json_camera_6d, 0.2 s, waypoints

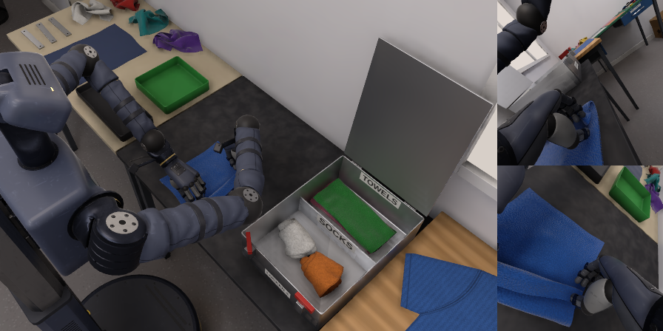R -32 8 1554, 22 79 58, -56 -38 73, 20, tips 15 29 124, 21 64 125, 4 65 125, -13 66 122, -28 66 110. L -183 112 1475, 26 76 60, -69 -30 66, 19, tips 15 -30 125, 21 -64 125, 3 -62 125, -13 -63 121, -28 -65 110. Base. Camera 2062, -1 -61 -79
{"right": {"position": [-0.032, 0.008, 1.554], "rotation": [-0.801, 0.481, -0.358, -0.559, -0.385, 0.734], "gripper": 0.020, "thumb": [0.015, 0.029, 0.124], "index": [0.021, 0.064, 0.125], "middle": [0.004, 0.065, 0.125], "ring": [-0.013, 0.066, 0.122], "little": [-0.028, 0.066, 0.110]}, "left": {"position": [-0.183, 0.112, 1.475], "rotation": [-0.681, 0.583, -0.442, -0.686, -0.297, 0.664], "gripper": 0.019, "thumb": [0.015, -0.030, 0.125], "index": [0.021, -0.064, 0.125], "middle": [0.003, -0.062, 0.125], "ring": [-0.013, -0.063, 0.121], "little": [-0.028, -0.065, 0.110]}, "base": [0.000, 0.000, 0.000]}

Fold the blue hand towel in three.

{"right": {"position": [-0.039, 0.002, 1.562], "rotation": [-0.800, 0.482, -0.356, -0.587, -0.509, 0.629], "gripper": 0.026, "thumb": [0.015, 0.026, 0.124], "index": [0.021, 0.067, 0.125], "middle": [0.004, 0.067, 0.125], "ring": [-0.013, 0.067, 0.122], "little": [-0.028, 0.069, 0.109]}, "left": {"position": [-0.190, 0.107, 1.483], "rotation": [-0.686, 0.584, -0.434, -0.712, -0.416, 0.565], "gripper": 0.028, "thumb": [0.015, -0.026, 0.124], "index": [0.021, -0.068, 0.125], "middle": [0.004, -0.070, 0.125], "ring": [-0.012, -0.067, 0.122], "little": [-0.028, -0.069, 0.109]}, "base": [0.000, 0.000, 0.000]}
